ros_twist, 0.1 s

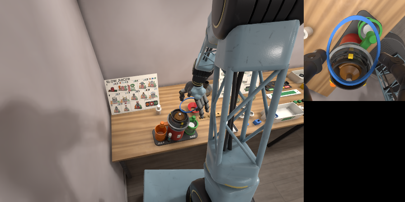R 575 -44 302, 2 0 -100, -70 -71 -1, 94, tips 0 -63 176, 30 105 171, 0 54 178, -30 104 171. Base. Camera 18 203 985, 65 -1 -76, -1 -100 0

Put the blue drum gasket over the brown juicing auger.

twist: {linear: {x: -0.134, y: 0.169, z: 0.014}, angular: {x: 0.04, y: 0.00, z: -0.19}}
gripper: {position: 0.075}
thumb: {thumb_x: 0.000, thumb_y: 0.010, thumb_z: 0.000}
index: {index_x: 0.000, index_y: 0.000, index_z: 0.000}
middle: {middle_x: 0.000, middle_y: -0.010, middle_z: 0.000}
ring: {ring_x: 0.000, ring_y: 0.000, ring_z: 0.000}
cmd_vel: {linear: {x: 0.000, y: 0.000}, angular: {z: 0.00}}
